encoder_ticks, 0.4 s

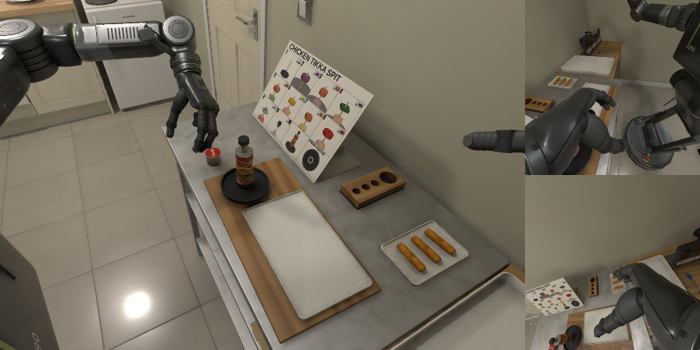R joints 91 56 -41 98 -98 90 -84, 505 -258 504, 28 77 -57, 81 -51 -29, 96, tips 15 -12 123, 21 106 124, 4 106 125, -13 107 122, -28 104 102. L joints 100 58 -100 84 145 -85 -37, 392 240 268, -55 -17 -82, -29 96 0, 69, tips 15 -5 125, 24 -89 126, 6 -89 125, -10 -40 66, -21 -39 60. Torso joints 389. Camera 189 -271 675, 45 55 -70, 78 -62 2
3078,2687,1578,3159,931,3070,1094,96,15,-12,123,21,106,124,4,106,125,-13,107,122,-28,104,102,3187,2708,915,3008,3695,1076,1622,69,15,-5,125,24,-89,126,6,-89,125,-10,-40,66,-21,-39,60,389

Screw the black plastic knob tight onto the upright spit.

done
